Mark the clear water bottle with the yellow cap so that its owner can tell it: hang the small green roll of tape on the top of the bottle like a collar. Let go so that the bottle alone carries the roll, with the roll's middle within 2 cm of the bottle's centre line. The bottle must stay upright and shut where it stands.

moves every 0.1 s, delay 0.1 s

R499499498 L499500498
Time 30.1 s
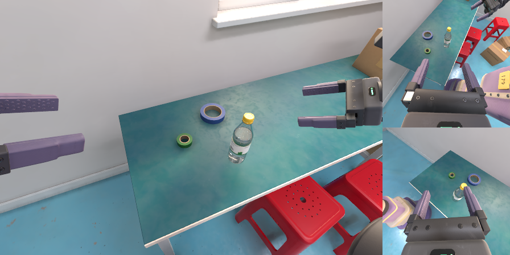C548 R552559315422547542540484590068e593561244 L468538284564547560568502426068e411560234

R499502498e499504503 L499502498
R500508499e497514505 L500508499e497505498
R500515499e496524506 L500515499e495511497
R499521499e495530506 L499522499e496517496
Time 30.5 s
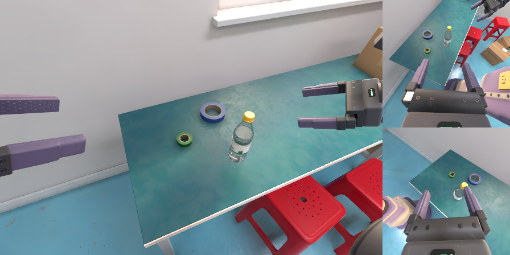C548 R552560314422547542540484590068e592564245 L468539284564547560568502426068e410559232

R499526499e494531504 L499526499e496521494
R499524498e495528503 L499525498e497521495
R500520498e497524504 L499520498e497519499
R500520499e497524504 L499519498e497518500
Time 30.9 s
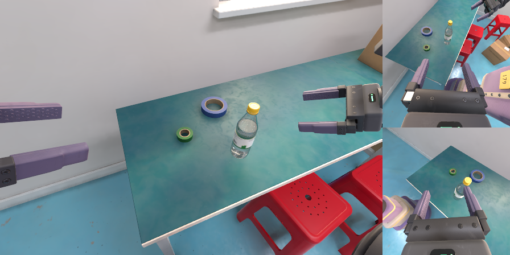C548 R553561313422547542540484590068e591567244 L468540283564547560568502426068e409558229

R500519499e497524504 L500520498e497518500
R499518498e497523504 L500520498e497518500
R499517498e498522505 L499517498e497516501
R500512498e499520506 L499511498e497513504
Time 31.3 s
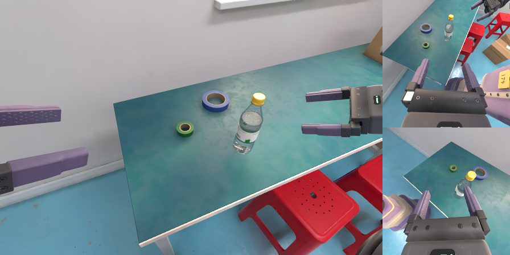C548 R553561312422547542540484590068e590569244 L469539281564547560568502426068e408556227

Re499511506 L500504498e498506503
hold
hold
hold
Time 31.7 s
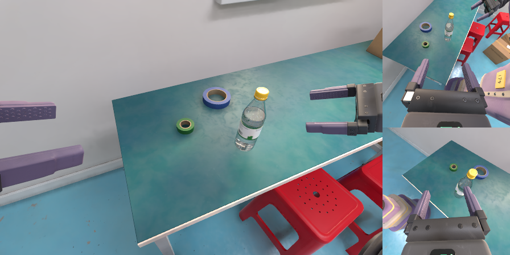C548 R554559311422547542540484590068e590569245 L469538280564547560568502426068e408555227

hold
R492499501501501499500
R483499504501501498500
R473500509502502496500
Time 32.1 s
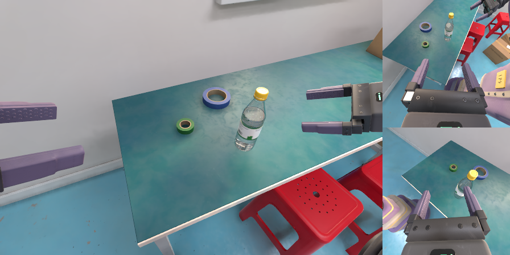C548 R550559312423547543540483590068e590569246 L469538280564547560568502426068e408555227

R463502513503503494500
R457504516503503494500
R455505518502503494500
R456508519501504494500
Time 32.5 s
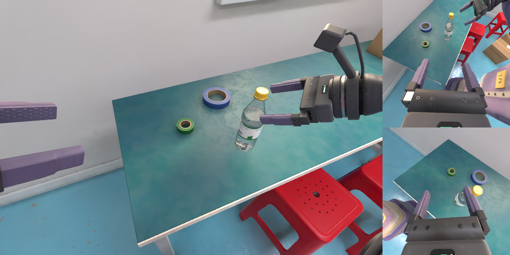C548 R532561320430553548542476588068e593561255 L469538280564547560568502426068e408555227

R459511519500505495500
R470510514500504497500e498468532
R485508509500504498500e491502520
R490507507500504499500e483530516
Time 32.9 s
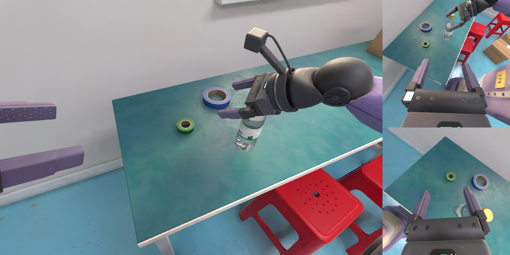C548 R519566327437558552546475585068e592552268 L469538280564547560568502426068e408555227

R487506507500502499500e476537518
R485506507499501499500e474533517 L500500499
R484509510498503499500e470530517
R478518518497506499500e459534519
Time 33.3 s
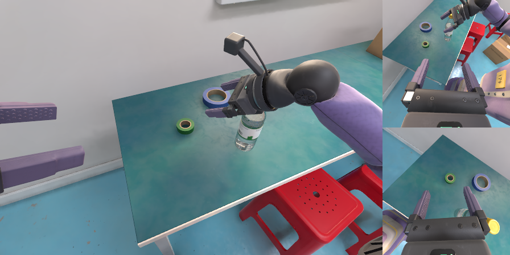C548 R513570331440560553549475584068e581567275 L469538280564547560568502426068e408555227

R473527524495509499500e451534519
R474532527494511499500e451527514
R479534527493512500500e455521508
R484537527492513502500e458517504
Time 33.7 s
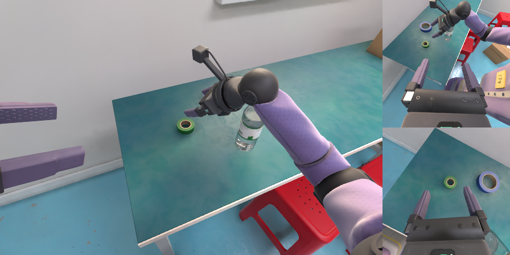C548 R502584343448566555561483578068e560579281 L470538280564547560568502426068e408555227

R488539526492515502500e460514502
R491541525492516503500e462510501
R494541523492515503500e464506501
R496539519493514503500e468502501
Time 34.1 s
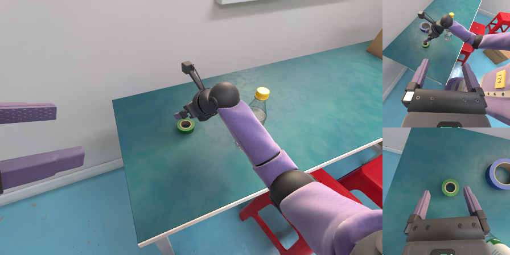C548 R496601355458571556576495564068e544583282 L470538280564547560568502426068e408555227

R498535515495511503500e474499501
R500527509497506501500e480499501
R501518504499503500500e485500500
R502510501e490500499
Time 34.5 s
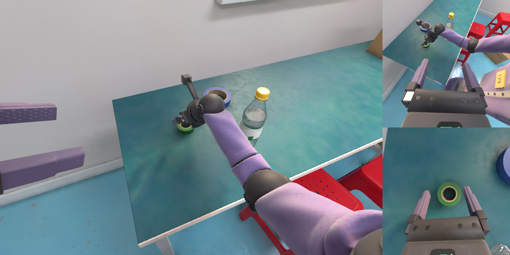C548 R495613360462573556582500557068e535583282 L470538280564547560568502426068e408555227

Re494499500
hold
hold
hold
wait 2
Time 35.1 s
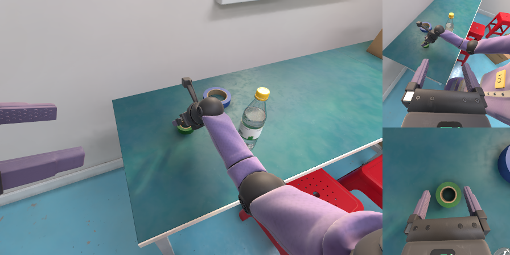C548 R495614360462573557583500556068e534584281 L470538280564547560568502426068e408555227

R502499498
hold
hold
R502506499e495499500
R503512499e492500499
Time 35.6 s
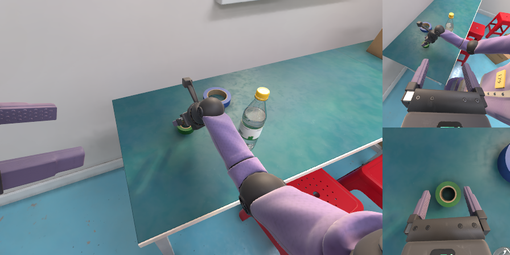C548 R495615360462573557583500556068e533584281 L470538280564547560568502426068e408555227

R502513498e492500499
R501512498e493499500
R501509499e494498501
R501506499e494498502
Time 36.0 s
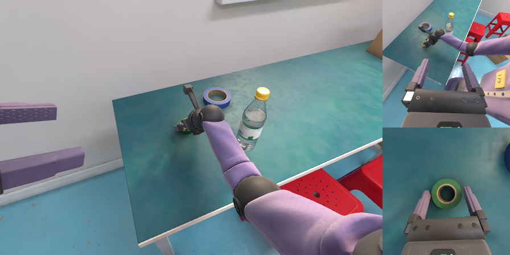C548 R496621360462573556583500556068e531584280 L470538280564547560568502426068e408555227

R500504499e494498501
Re495498502
hold
R501499498
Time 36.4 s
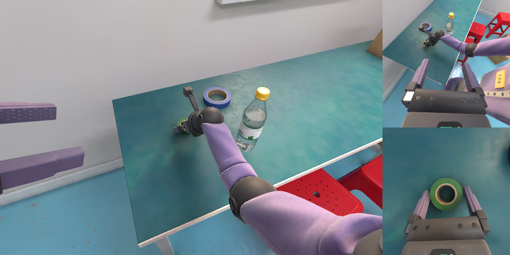C548 R496622360462573557583500556068e529584279 L470538280564547560568502426068e408555227

hold
R501499499500500500481
R501499499
hold
hold
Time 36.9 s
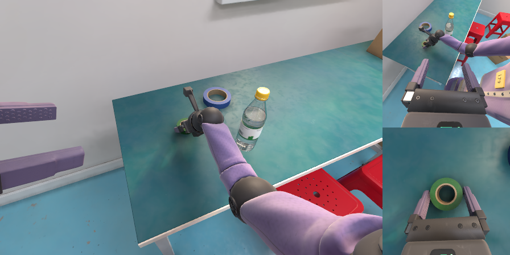C548 R496622360462573557583500556061e530584279 L470538280564547560568502426068e408555227

hold
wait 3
R501490498
R502479498e495498500
R504467498500498500500e494497501
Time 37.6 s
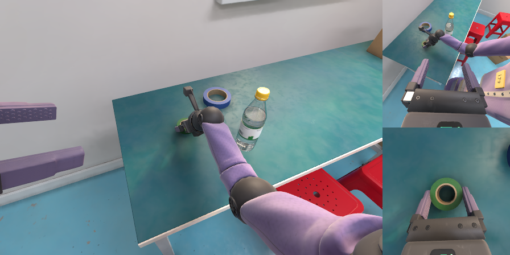C548 R496620360462573556583500556061e529585279 L470538280564547560568502426068e408555227

R508456497500497500500
R512450496500496500500
R516448495500496500500
R520448494500496501500
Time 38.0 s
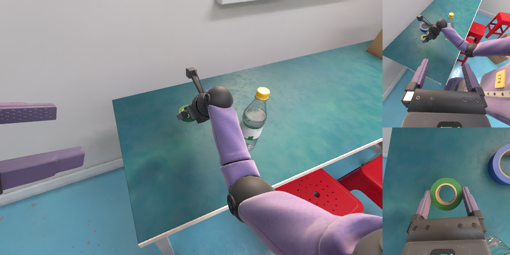C548 R500600359460573555580499560061e530583281 L470538280565547560567502426068e409555227

R523450492500495501500
R526452490500495500500
R530454489500496500500
R534458488500496500500e521484516
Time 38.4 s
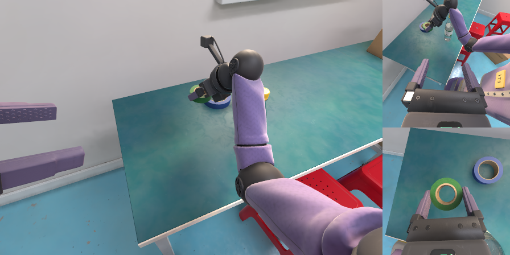C548 R510579355456573552576500565061e535578287 L470538280565547560567502426068e408555227

R538462486500495500500e528483514
R543468483499495500500e528485511
R545475482499496500500e537488505
R546486481500497500500e546493496
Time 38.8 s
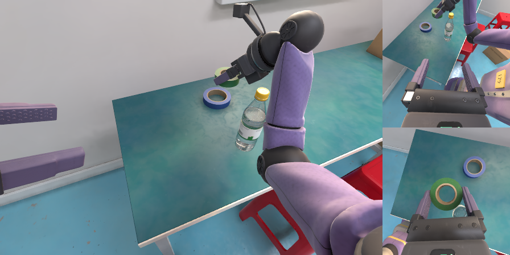C548 R527564349452573549572500570061e549572291 L470538280565547560567502426068e408555227

R544496481500497500500e544497488
R532504486e533500486
R519508491e522502487
R508508495e513502490
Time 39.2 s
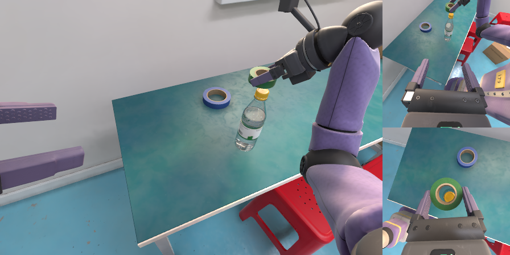C548 R542563343451573548569500572061e561572287 L470538280564547560567502426068e408555227

R502505498e507501494
R500503499e505500497
R499502498e505500498
R500500498
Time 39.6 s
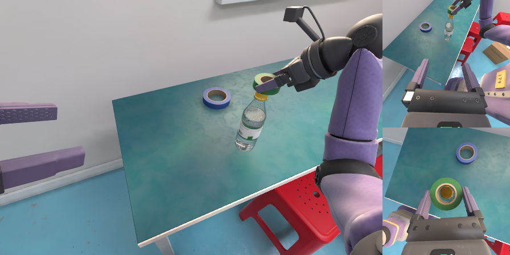C548 R544566342451573547569500572061e566574283 L470538280564547560568502426068e408555227

hold
hold
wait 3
R498499498
hold
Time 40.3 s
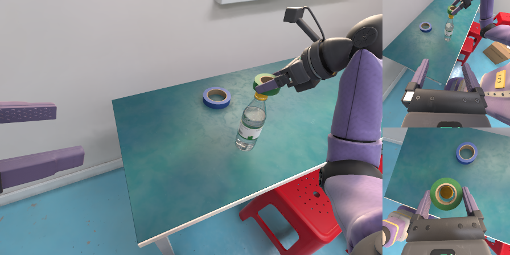C548 R545566342451573547569500572061e567573283 L470538280564547560568502426068e408555227

hold
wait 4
R499500499
R498501500e502498499
R498503501e504498498
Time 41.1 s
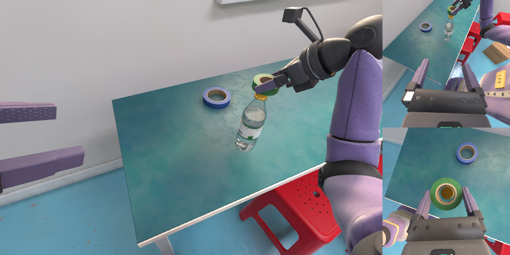C548 R544567342451573547569500572061e567573282 L470538280564547560568502426068e408555227

R499504500e505500497
R500504498e504501497
R500504498
R500504499
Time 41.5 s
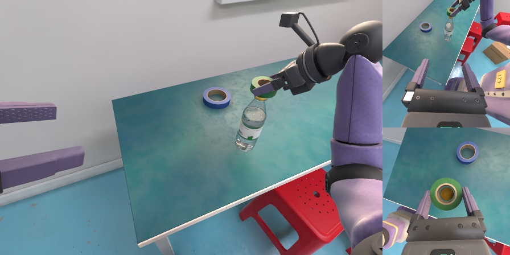C548 R544569342451573547569500572061e569574281 L470538280564547560568502426068e408555227

R500505499
R500505498
R500504498
R500504498
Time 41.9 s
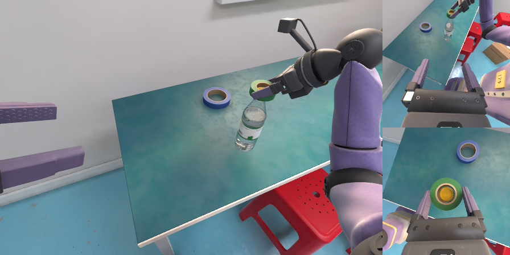C548 R544571342451573547569500572061e568575279 L470538280564547560568502426068e408555227

R499504499
R499504499
R500505498
R500505498
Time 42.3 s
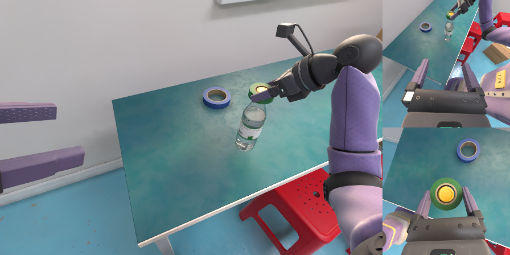C548 R544574342451573547569500572061e568577278 L470538280564547560568502426068e408555227

R500504499
R500504499
R500504498
R500504498
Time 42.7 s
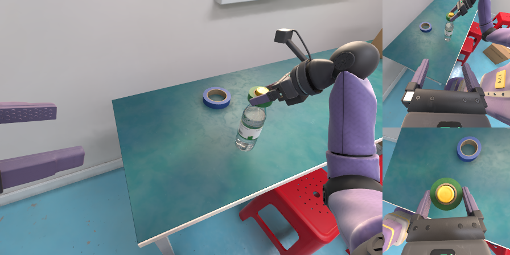C548 R544576342451573547569500572061e568578277 L470538280564547560568502426068e408555227

R499504499
R499505499
R500505498
R500504498
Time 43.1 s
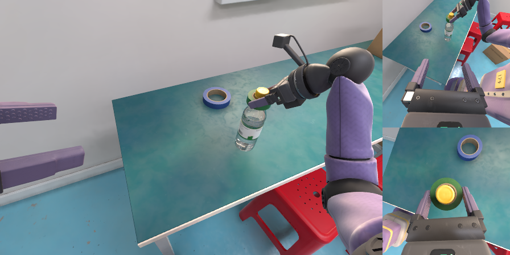C548 R544578342451573547569500572061e568579276 L470538280564547560568502426068e408555227

R500504499
R500504499
R500499499
hold
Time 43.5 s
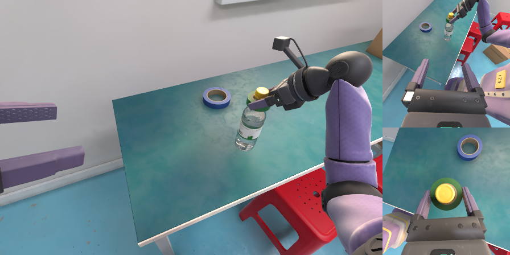C548 R544579343451573548569500572061e568579276 L469538280564547560568502426068e408555227

hold
hold
hold
hold
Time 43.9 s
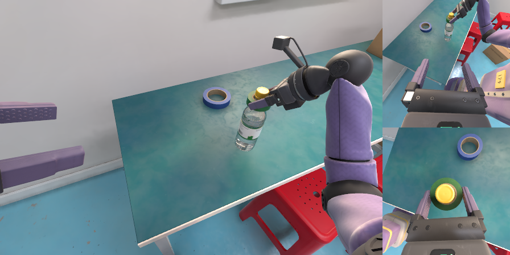C548 R544579342451573547569500572061e568579276 L470538280564547560568502426068e408555227

R500499499500500500510
hold
hold
hold
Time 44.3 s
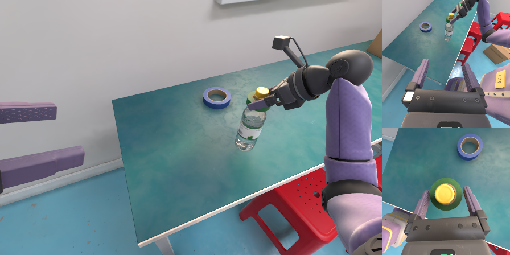C548 R544579342451573547569500572068e567579276 L470538280564547560568502426068e408555227

R500498497
R504496494
R509493490
R515488484
R521483478e518493490
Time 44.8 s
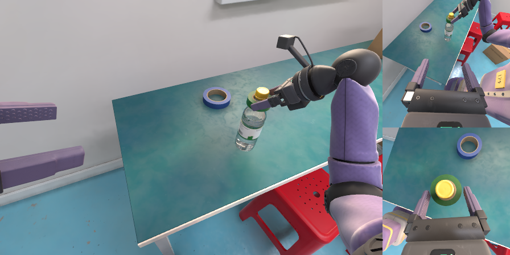C548 R546577340451573547569500572068e569579275 L470538280564547560568502426068e408555227

R525481474e528487484
R526480473e531484481
R524481475e526484482
R519483479e520486485
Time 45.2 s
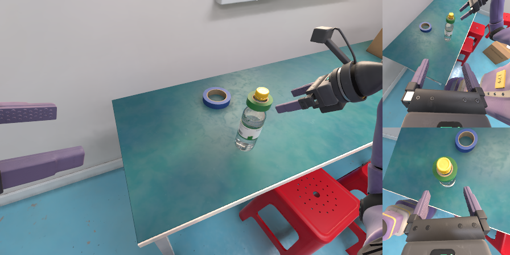C548 R556569330451573548570500572068e579575268 L470538280564547560567502426068e408555227

R514487485e513489490
R509492490e507493494
hold
hold
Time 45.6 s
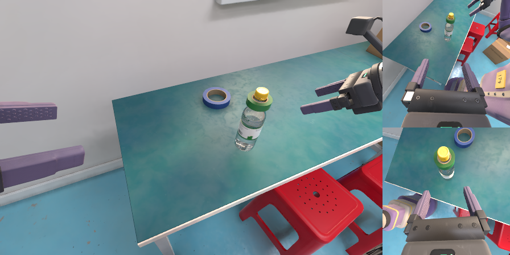C548 R563564324451573547569500572068e585570263 L469538280565547560567502426068e408555227

hold
R500499498
hold
hold
hold
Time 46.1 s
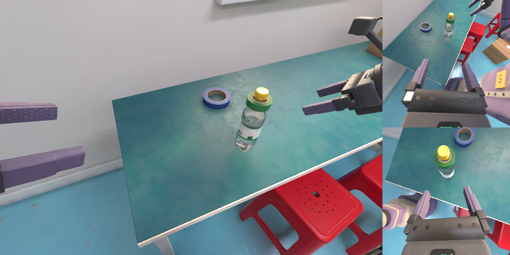C548 R563564323451573547569500572068e585570263 L469538280564547560568502426068e408555227

hold
hold
hold
hold
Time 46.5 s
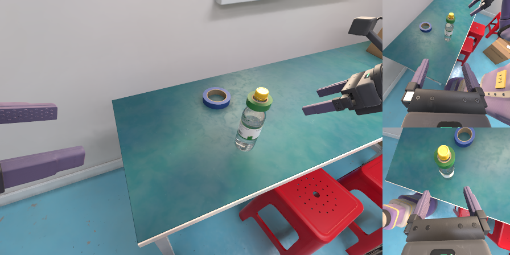C548 R563564323451573547569500572068e585570263 L469538280564547560568502426068e408555227

hold
hold
hold
hold
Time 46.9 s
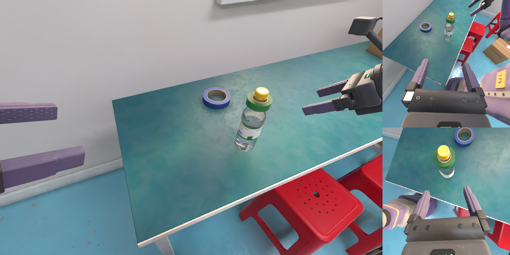C548 R563564323451573547569500572068e585570263 L469538280564547560568502426068e408555227

done
